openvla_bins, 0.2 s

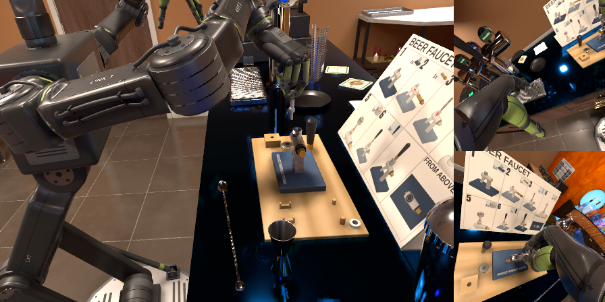R 139 -127 674, 13 85 51, 80 21 -55, 0, tips 14 39 124, 24 55 126, 6 49 124, -11 43 56, -22 42 51. L -140 -385 938, 8 85 52, -99 14 -8, 96, tips 15 12 123, 21 -106 124, 4 -106 125, -13 -107 122, -28 -104 102. Base. Camera 1406, -8 -85 -53

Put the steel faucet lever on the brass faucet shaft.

132 135 118 132 165 150 0 128 128 128 128 128 128 128 128 128 128 128 128 128 128 128 128 128 128 128 128 128 255 128 128 128 128 128 128 128 128 128 128 128 128 128 128 128 128 128 128
